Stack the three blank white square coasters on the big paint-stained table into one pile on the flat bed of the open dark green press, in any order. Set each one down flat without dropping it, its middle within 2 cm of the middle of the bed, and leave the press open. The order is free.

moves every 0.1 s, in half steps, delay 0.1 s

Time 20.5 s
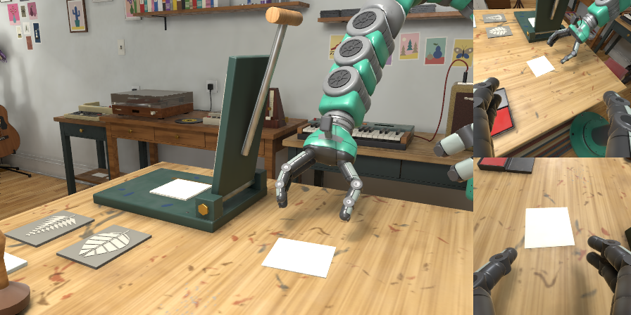C515 R533562403464570438410491542089t500446646i512553647m488553647e589469479 L564519339463559572584489553126t500575645i512426647m488426647e648457302

R475508457499498503500
R488506477
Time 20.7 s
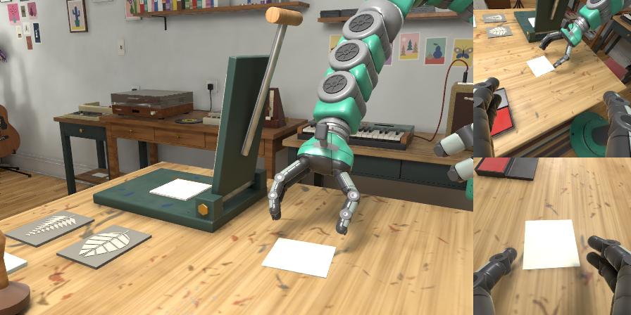C515 R530563395465570437409491540089t500446646i512553647m488553647e585470471 L564519339463559572584489553126t500575645i512426647m488426647e648457302

R496502493
hold
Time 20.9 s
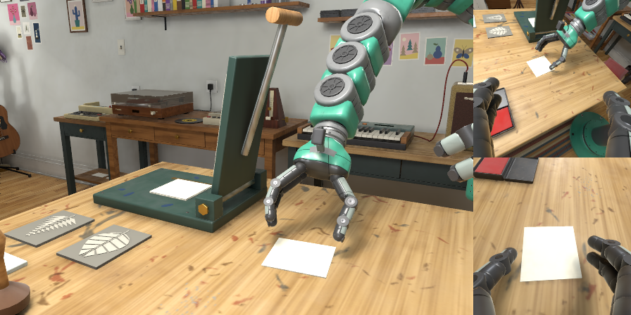C515 R528564392466569437409490539089t500446646i512553647m488553647e584472469 L564519339463559572584489553126t500575645i512426647m488426647e648457302

hold
hold
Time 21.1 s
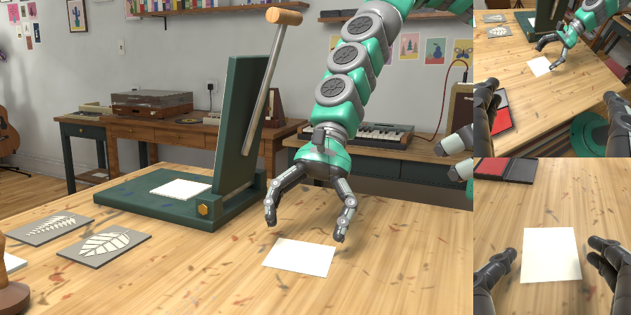C515 R528564392465569437409490540089t500446646i512553647m488553647e584472469 L564519339463559572584489553126t500575645i512426647m488426647e648457302

hold
R498500501
hold
R498500501
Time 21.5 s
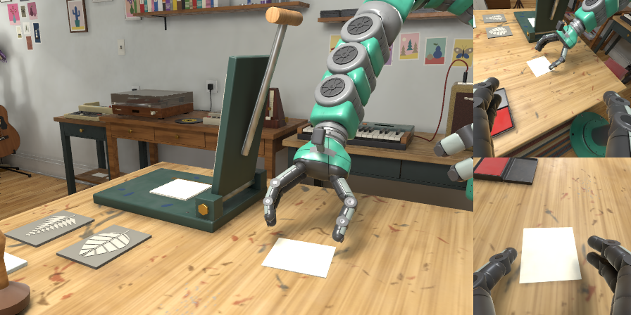C515 R528564392465569437409490540089t500446646i512553647m488553647e584472469 L564519339463559572584489553126t500575645i512426647m488426647e648457302

hold
hold
R496516490
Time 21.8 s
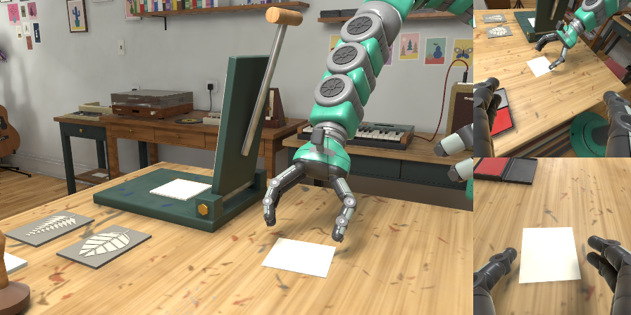C515 R528564393465569437409490540089t500446646i512553647m488553647e584472469 L564519339463559572584489553126t500575645i512426647m488426647e648457302

R491532482
R492536484
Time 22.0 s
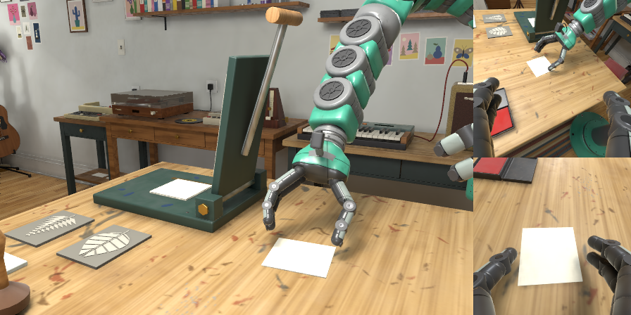C515 R527567391465569437409490540089t500446646i512553647m488553647e583473469 L564519339463559572584489553126t500575645i512426647m488426647e648457302

R496530490
R500518496
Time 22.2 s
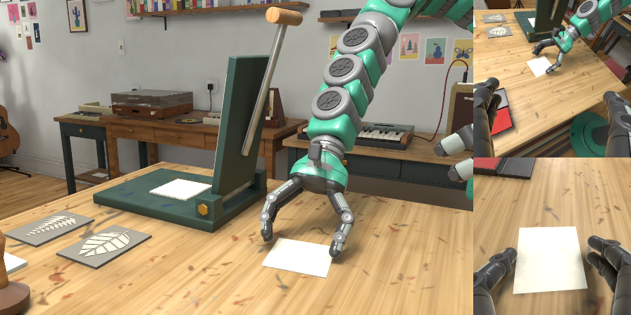C515 R527570390465569437409490540089t500446646i512553647m488553647e581477467 L564519339463559572584489553126t500575645i512426647m488426647e648457302

hold
R500506500500500500500t500507500i500495500m500495500
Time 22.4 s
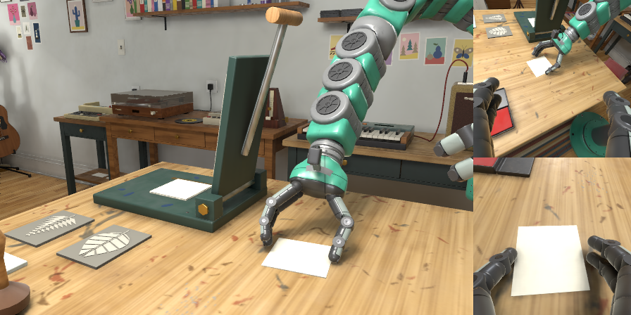C515 R527571389465569436409490540089t500446646i512553647m488553647e581479468 L564519339463559572584489553126t500575645i512426647m488426647e648457302

Rt500512500i500489500m500490500
R500504500t500513500i500488500m500489500
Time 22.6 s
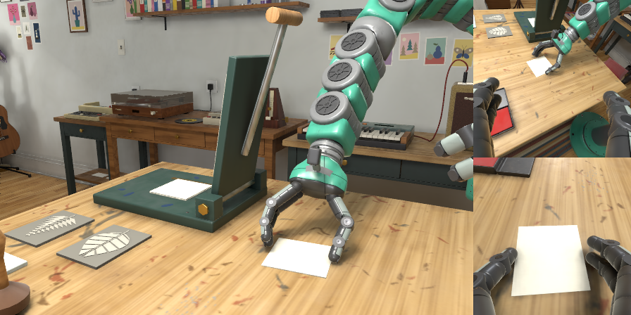C515 R527571389466569436409491540086t500447646i512550647m488550647e580479468 L564519339463559572584489553126t500575645i512426647m488426647e648457302

Ri500490500m500490500
Ri500495500m500495500
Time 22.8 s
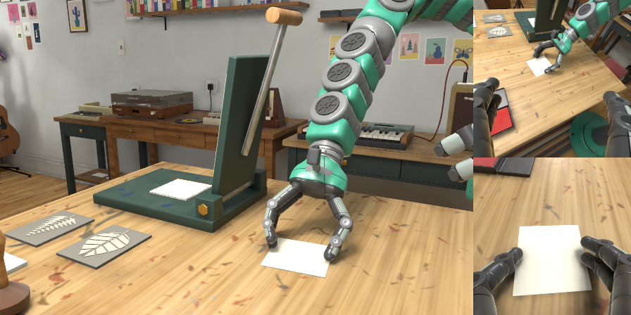C515 R527571390465569436409491540071t500455646i512542647m488544647e580479468 L564519339463559572584489553126t500575645i512426647m488426647e648457302

Rt500497500i500499500m500498500
Rt500502500i500497500m500494500
Rt500508499i500493499m500490499
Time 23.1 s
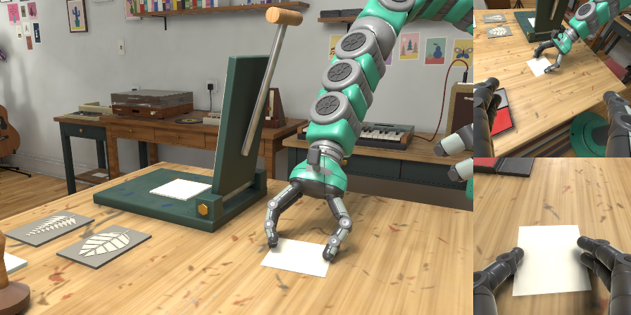C515 R526571390465569436409491540069t500455646i512539647m488544647e580479468 L564519339463559572584489553126t500575645i512426647m488426647e648457302

Rt500509499i500492499m500490499
Ri500495499
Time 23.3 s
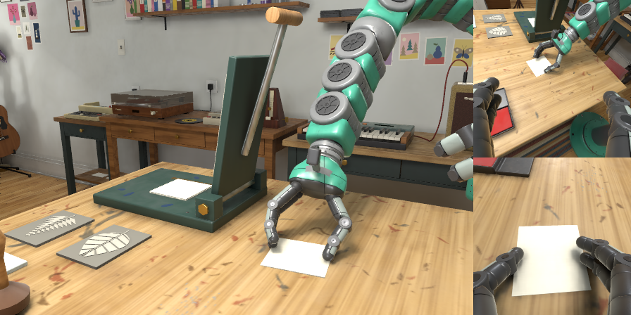C515 R526571390465569436409491540068t500455646i512537647m488543647e580479468 L564519339463559572584489553126t500575645i512426647m488426647e648457302

Rm500489499
hold
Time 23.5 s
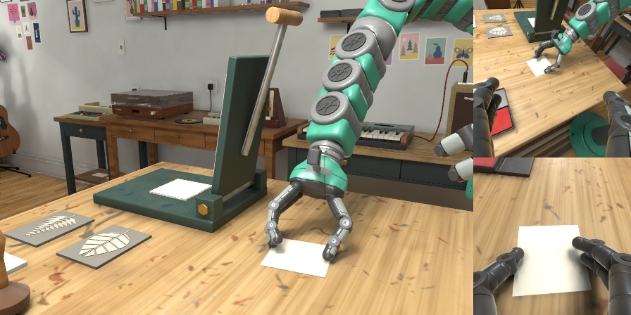C515 R526571389465569436409491540065t500455645i512532646m488544647e581479468 L564519339463559572584489553126t500575645i512426647m488426647e648457302

hold
R501482502
R505460508
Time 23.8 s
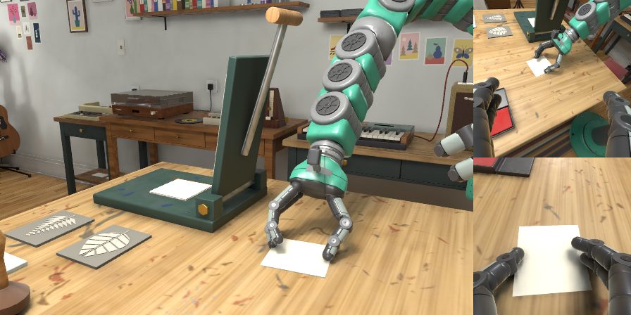C515 R527571390465569436409491540065t500455645i512532646m488544647e581479468 L564519339463559572584489553126t500575645i512426647m488426647e648457302

R517452534500502500500
R528456560500504500500
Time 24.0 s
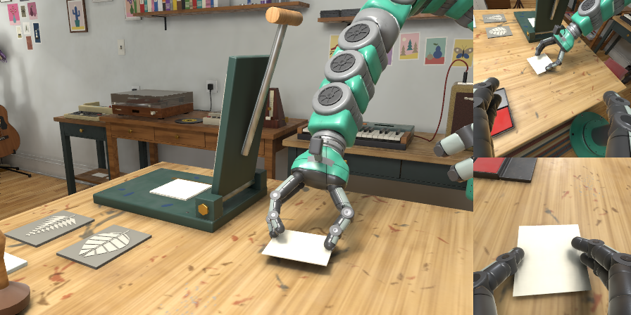C515 R528566391465569437409490540065t500455645i512532646m488544647e582475468 L564519339463559572584488553126t500575645i512426647m488426647e648457302

R538468580500504500500
R545480590502504499500
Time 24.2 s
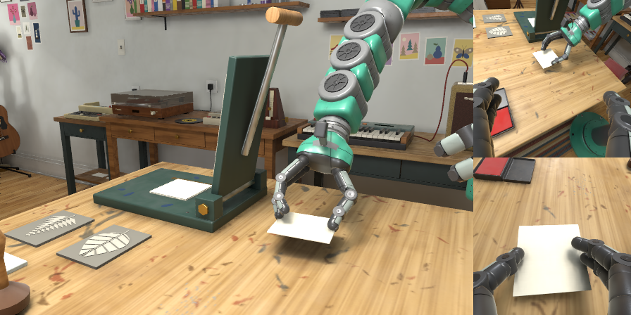C515 R531562399463568437410490542065t500455645i512532646m488544647e586471474 L564519339463559572584488552126t500575645i512426647m488426647e648457302

R544480597501504497500
R547484598501504497500
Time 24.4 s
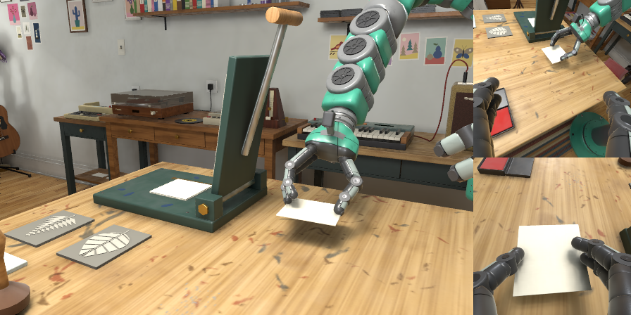C515 R536559409461568438411489544065t500456645i512532646m488544647e591468484 L564519339463559572584488552126t500575645i512426647m488426647e648457302

R544484597501506497500
R543484598501506497500
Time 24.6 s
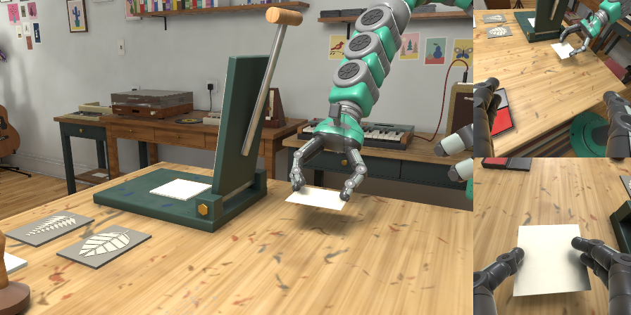C515 R541557419460568439412490546065t500456645i512532646m488544647e597467494 L564519339463559572584488552126t500575645i512426647m488426647e648457302

R535484601501504497500
R530484601501504497500e556468555
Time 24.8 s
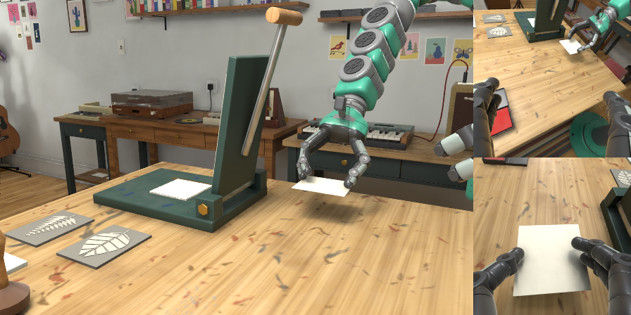C515 R545556430458568440413490548065t500456645i512532646m488544647e604465503 L564519339463559572584488552126t500575645i512426647m488426647e648457302

R514484605501504497500
R495486605501504497500
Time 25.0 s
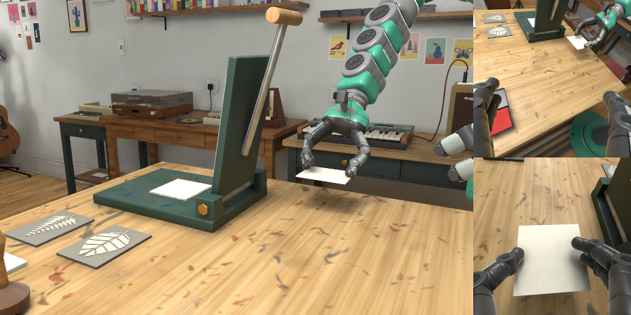C515 R548554441457568441414490550065t500456645i512532646m488544647e610462510 L564519339463559572584488552126t500575645i512426647m488426647e648457302

R471490601
R452494594502502499500
